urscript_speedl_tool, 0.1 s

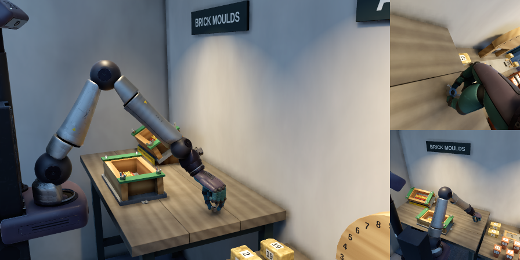R 59 551 1230, 0 100 0, 93 0 -37, 7, tips 16 31 123, 15 62 125, 6 44 69, -10 40 61, -21 40 55. Base. Camera 575, 0 22 98, 100 2 0

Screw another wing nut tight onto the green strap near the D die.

speedl(in_tool([0.122, -0.192, -0.095, 0.00, 0.00, -0.26]), a=5)
rq_move(255)
set_thumb([0.000, 0.000, 0.000])
set_index([0.000, 0.000, 0.000])
set_middle([0.000, 0.001, -0.014])
set_ring([0.001, 0.005, -0.013])
set_little([-0.004, -0.002, -0.011])
set_base([0.000, 0.000, 0.00])
